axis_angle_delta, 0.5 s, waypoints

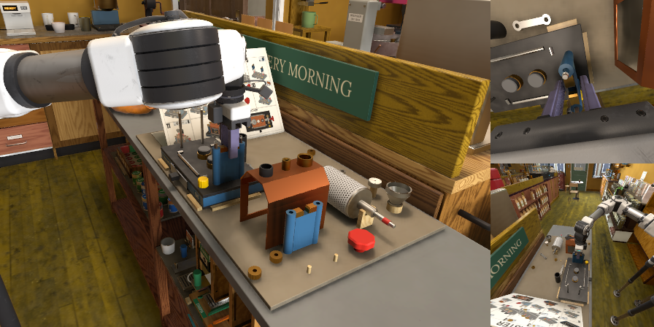R 677 166 134, 1 1 -100, 28 -96 0, 27. Base. Camera 523 -588 494, 22 86 -46, 97 -24 2

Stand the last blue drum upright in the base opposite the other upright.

position: 0.6 -1.4 6.2; rotation: 0.00 0.00 1.00 10.2; gripper: 6.7
